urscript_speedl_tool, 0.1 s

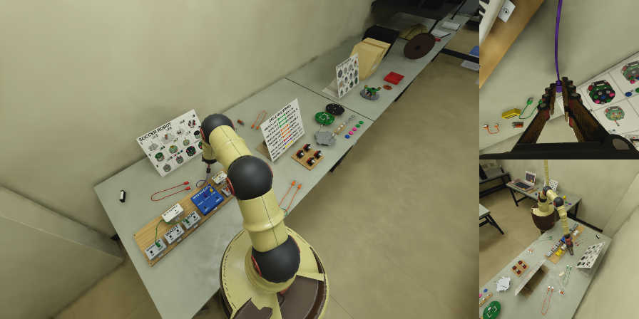R -209 1019 780, -19 80 57, -98 -17 -8, 12. Base. Camera 1084, 0 80 60, 100 0 0

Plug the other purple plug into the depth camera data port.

speedl(in_tool([-0.037, 0.011, -0.048, 0.00, 0.00, 0.00]), a=5)
rq_move(255)
set_base([0.000, 0.000, 0.00])
